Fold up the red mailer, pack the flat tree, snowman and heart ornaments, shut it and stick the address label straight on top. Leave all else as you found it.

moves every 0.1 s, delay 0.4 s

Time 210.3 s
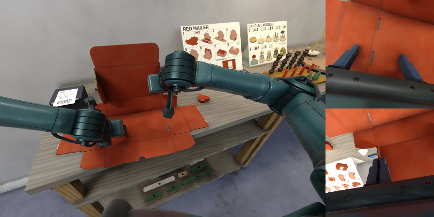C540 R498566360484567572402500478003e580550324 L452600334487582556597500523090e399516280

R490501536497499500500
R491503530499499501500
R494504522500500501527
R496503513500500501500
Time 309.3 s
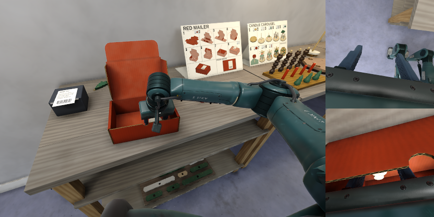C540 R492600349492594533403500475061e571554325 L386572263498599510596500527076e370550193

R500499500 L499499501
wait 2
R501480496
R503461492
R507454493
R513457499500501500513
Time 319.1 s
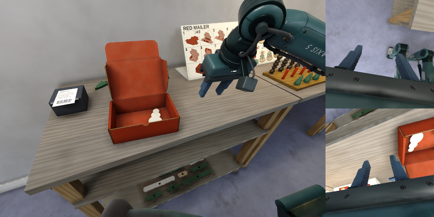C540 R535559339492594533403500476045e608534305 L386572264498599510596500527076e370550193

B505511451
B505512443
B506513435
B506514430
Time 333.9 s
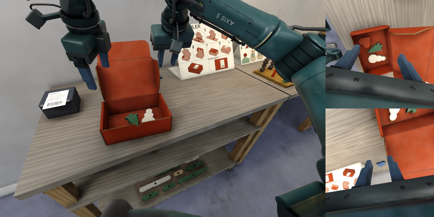C540 R502548368489591540404500473034e572526325 L454546343488597523511478597086e407498274

R499505502
hold
R500500500501500500482
hold
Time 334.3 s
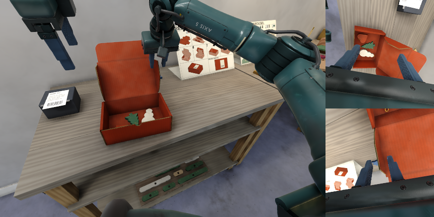C540 R494555379488590542404500472032e565529327 L444529336493596526473473592086e402493265

hold
hold
hold
hold
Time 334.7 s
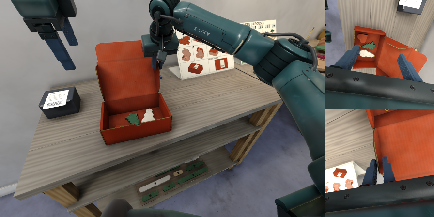C540 R494557380488590542404500472009e565530327 L444529336492596526473473592086e402493266

R503501488502501501508
R507503475504501501500
R509507467505501501500
R509513465506500501508
R509521465507499501500
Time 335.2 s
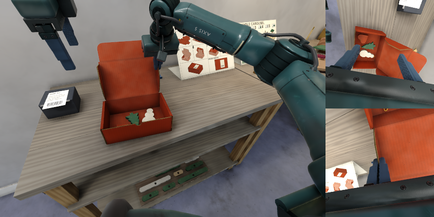C540 R494557380488590543404500472002e566530327 L444529336492596526473473592086e402493266

R509528468509500502500 L503500502
R508535473510500502500 L518502507
R507538478510500502500 L535505512500501500500
R506538483509500503500 L543505515
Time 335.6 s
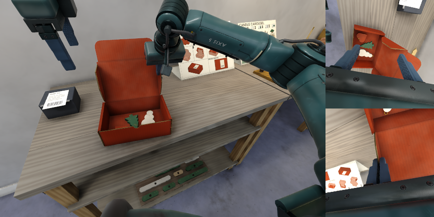C540 R497557367485583553403499474003e576532325 L444529336492596526473473592086e402493266

R504534487508500503500 L542506514500501500500e534497518
R503523493503500502500 L535513513499501500500
L527522514
L518529514498500499500
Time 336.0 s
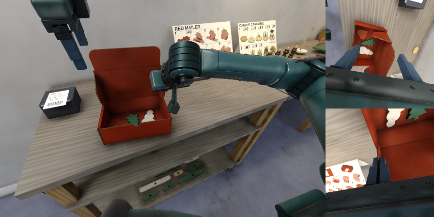C540 R500566356482572567404501474003e585538322 L450530338492596526473473592086e407493270

L512530513498500498500
R497503497498498499508 L507524512
R494503494497496500508 L504515510
hold
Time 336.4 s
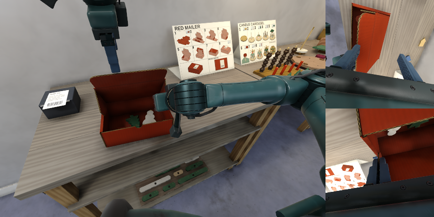C540 R501576351479562575404500474003e587544321 L468536344492596525475474593086e420494278

R499499499499498501508
hold
hold
hold
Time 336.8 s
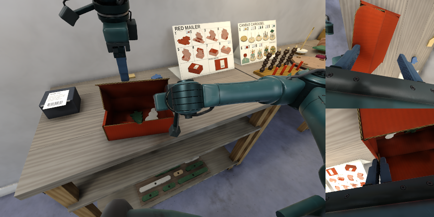C540 R502577351482564575403501476003e586544321 L471543347494598521476478595086e423498282

R500499500501500500521
hold
hold
hold
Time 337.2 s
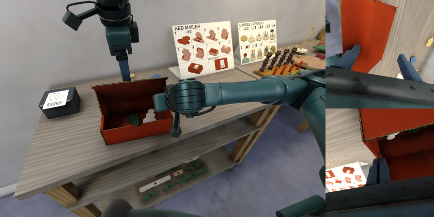C540 R501577351480565574403500474003e587544321 L471544348494597523475476594086e423498281

hold
hold
R502499492494500499512
R506497476486500496500
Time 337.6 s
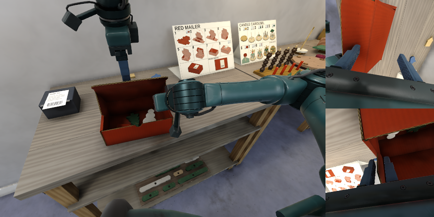C540 R501577351480564574403500474021e587544321 L471544348494597523474476594086e422498281

R509496466480501494500
R509499465478500494500
R513501475481500495500
R522501489486500496500
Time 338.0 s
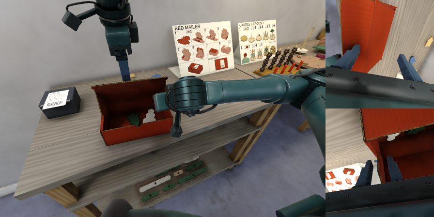C540 R502576348481569570403500474036e587544321 L471544348494597523474476594086e422498281

R534500503489500497500 L501503498
R546501515489500497500 L502509492499500500500
R542503530489500498514 L503514488498500500500
R525506545490500500500 L504515488498501500500
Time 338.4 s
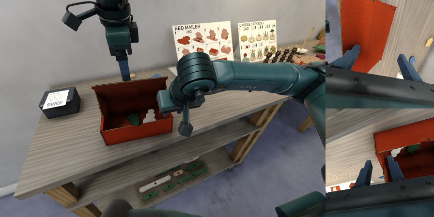C540 R508576335488587547403500474036e587540321 L471544348494597523474476594086e423498281

R508508553491500500500 L503515488498501500500
R498509557491500501500 L503515488498500499500
R491511557492500502510 L503516489498500499500
R486515556493500503500 L502516490497500499500
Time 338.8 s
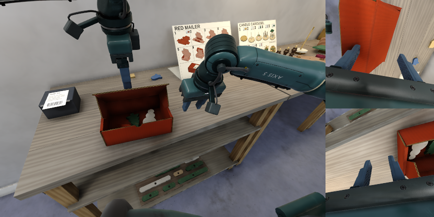C540 R524576345490594532403499474043e601540312 L472548344494597522475477594086e421498281

R481519553494499505500 L502516491497500500500
R477522551494499506500 L502517490497500500500
R480518537496500505500 L502513493
R489510517 L501506497499500499500
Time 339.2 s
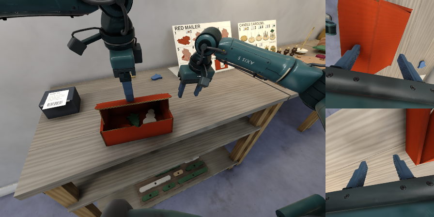C540 R523581370487597519404492475060e593542317 L474555339495598519475481595086e418500281

R497502504
hold
L500500500
hold
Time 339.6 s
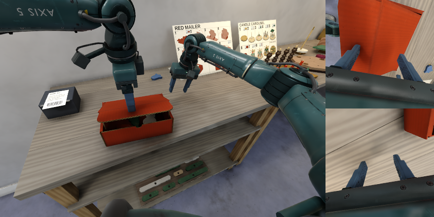C540 R516589388479597510405482475060e576545325 L475561335496599515475484595086e417502282

R495500499500500501525 L500502499e502497499
R477501493497499504500 L501509497499500500500
R456503487494498508500 L502517494497500500500
R448504486493498509500 L501522493497500499500
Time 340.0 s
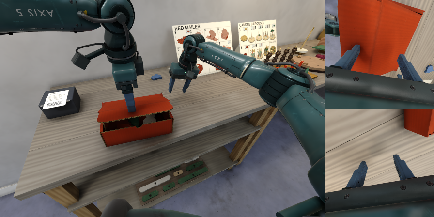C540 R515589388480597511405483475060e574545325 L475561335496599515475485595086e417502282

R448503485493498509500 L501522493497499499500
R450502483493498508500 L501521494497499500500
R452501482492498507500 L502520495497500500500
R457500481493498506500 L501520496498500499500
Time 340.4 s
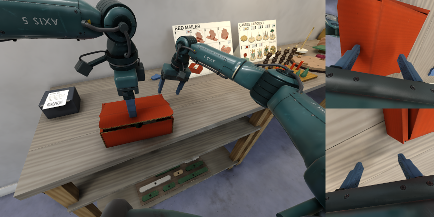C540 R502590385471596505407474474083e570546327 L475566334497599512474487596086e417503282

R464500480495498505500 L501520497498500499500
R476500480497499503500 L501520495
R487500482 L502519494
R495500489 L501514497505500501500
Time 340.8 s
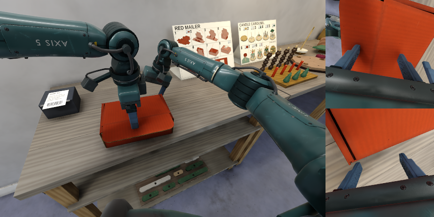C540 R481590377461592493412460476085e556549328 L476575331497600508474492596086e416507284

L500509501511500503500
L499510503514500504500
L498510505514500504500e505489497
L498509507513500503500
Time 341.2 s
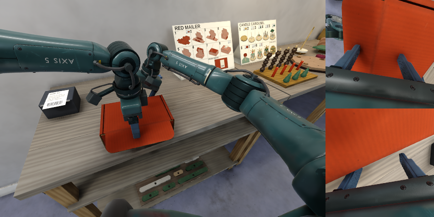C540 R471590369458590489413456476085e552551328 L476583329498600508474492596085e416511286

L498507508512500503500
L497505509511500503500
L497505511510500503500
L497503509507500502500
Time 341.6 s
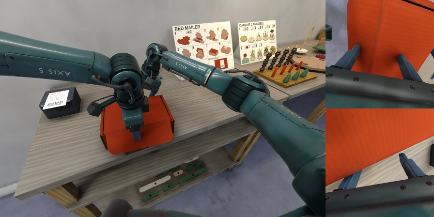C540 R471590369458590489413456476085e552551328 L476585331493596527474472592086e417507285

L497498508506500501494
L497492508507500502500
L499485507509499502492
L499481506508499501500
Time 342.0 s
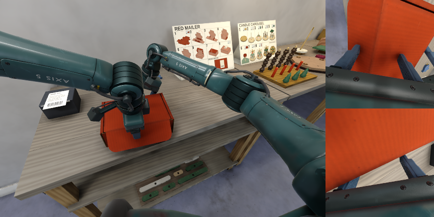C540 R471590369458590489413456476085e552551328 L476584333489592539476460588086e418504284

L498480508506499501491
L497481510
L497482511503499500493
L497483512
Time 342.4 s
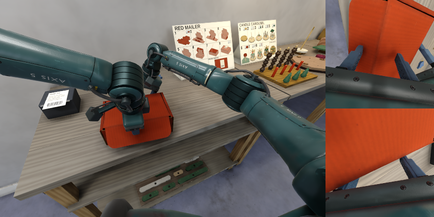C540 R472590370458590490413456476085e552551328 L475580333488589544477454586073e419501282

L497486512
L498492509
hold
L499498505
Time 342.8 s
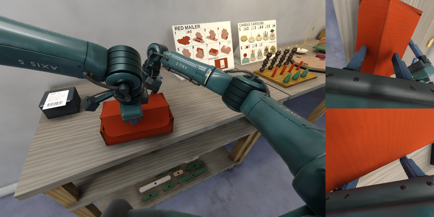C540 R472591369458590489413457476085e552551328 L475573335487588546477452585059e418498280

hold
L499498505
L499495506
L499491508
L498490510
L498491511502500500495
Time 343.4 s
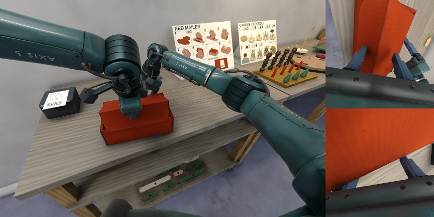C540 R472591370458590489413457476085e552551328 L474570337487588546477452585059e418498280

L498495509501500500500
L500500504498500499486e501500500
L500505501495500498500
L501507500493500498487
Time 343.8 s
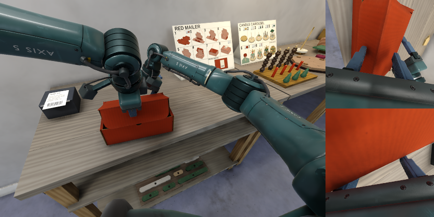C540 R472591370458590489413456476085e552551328 L474568338487588546477452585059e418497279

L500507500
L500505501501500500500
hold
L499502502
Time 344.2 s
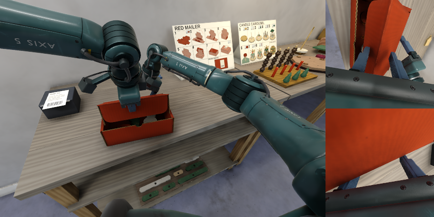C540 R471591369458590489413456476085e552551328 L474568339488590542477457587045e418498280

hold
L499501502500499500497
L499501502500499500496
hold
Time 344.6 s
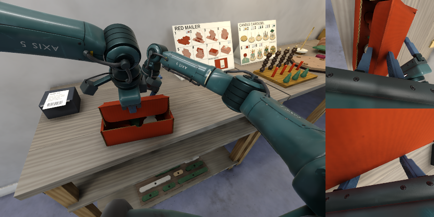C540 R472591369458590489413457476085e552551328 L474570338489591539477459588033e418499280

L499502501
L499502501500500500500
hold
R500500500500500500500 L500500500
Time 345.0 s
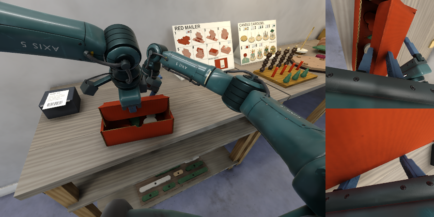C540 R471591369458590489413457476085e552551328 L474570338489591539476459588030e418499280

L500500500500500500503
hold
hold
hold
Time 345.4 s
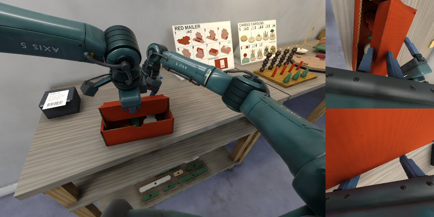C540 R471591369458590489413457476085e552551328 L474570338489591540476459588030e418499280

L500504499505500501497
L501510496509501502508
L502514493509501502510
L503515492505501501539
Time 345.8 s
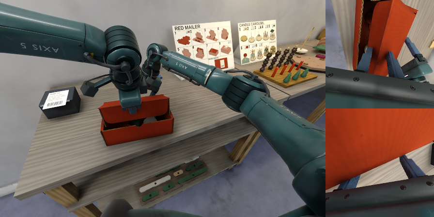C540 R471591369458590489413457477085e552551328 L474570338489591540477459588033e418499280

L503511491498500499500
L503507489490500497500
L503504488487500497500
L503505488487500497500
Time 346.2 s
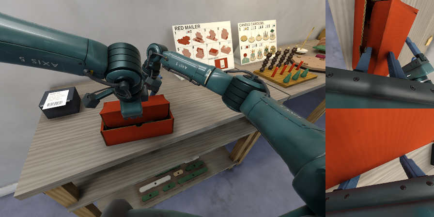C540 R471591369458590489413457476085e552551328 L475574336487586549478450584041e419498280

L502511490489500497500
L501515493491500498500
L501516495494500499500
L501514497
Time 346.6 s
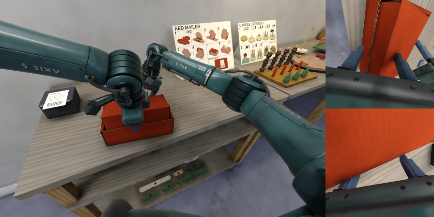C540 R471591369458590489413457476085e552551328 L476577331490591539477459588071e418500281

L500512499
L500509500
L500506500
hold
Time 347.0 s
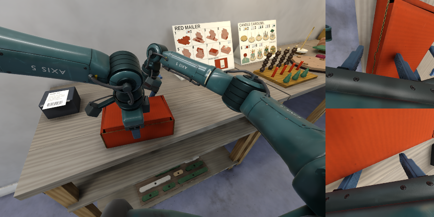C540 R471591369458590489413457476085e552551328 L477583328493596527476472593071e417505283

hold
R504481506 L497483497500500500465e496489492
R509461509500502499460 L490465495501500500500e489480484
R512450497498510497460 L468467500508499502500
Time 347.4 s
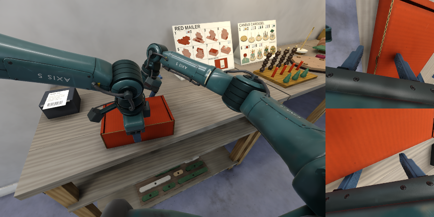C540 R471591369458590489413457476085e552551328 L477586328493596527476472593071e417506284

R514450482496518494460 L445482506514497505500
R515450469494525491460 L435490509517496506500
R515451461494529490460 L434491509517497505500
R516450457493531490460 L433492510517497505500e461502463
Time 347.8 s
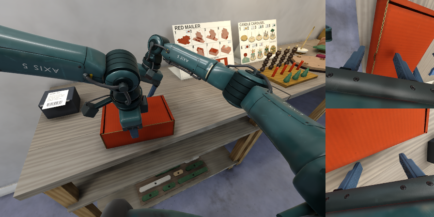C540 R473582371458590490413457477079e552546328 L475578327493596528476471593061e415501281

R516453458493531490460 L433493510517496506500
R518460465493531489466e506460492 L435493510516497506500e460522465
R520471475492532488500e508455488 L435493510516497506500e457537465
R522494495492532489500e507472491 L437498512516496506500e463540467
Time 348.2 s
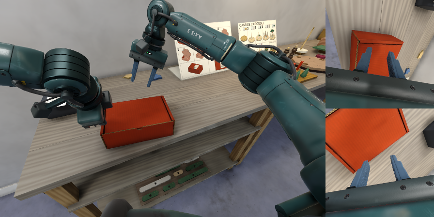C540 R480560359467594497406468513043e560535328 L449573330484585550475448582036e397499267

R524517516493531490500e506489495 L443504515515497505500e473539473
R524531530494529491500e503500499 L461517520509498503500e485533492
R523535534494526491500 L480525522
R523538535494525491500 L493519515
